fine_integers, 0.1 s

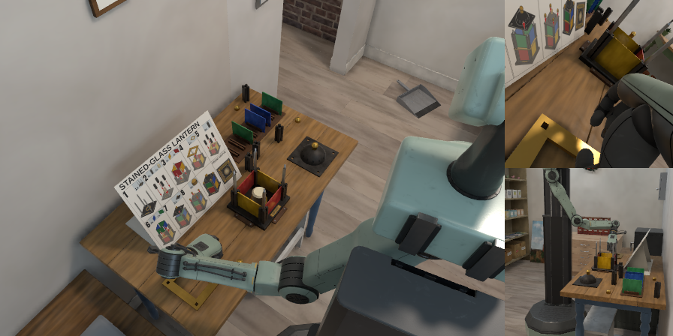R 82 511 38, 2 -3 -100, 98 -20 3, 22, tips 22 28 129, 23 85 130, 8 53 89, -13 48 80. Base. Camera -389 135 1285, 56 25 -79, 42 -91 1
8221,51101,3840,24060,19658,0,2191,2184,2766,12868,2266,8479,13039,783,5256,8945,-1347,4833,7963,0,0,0

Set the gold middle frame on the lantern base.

8256,51131,3686,24031,19679,-10,2169,2187,2848,12819,2256,8470,13019,785,5258,8977,-1347,4835,7990,-5,0,-1
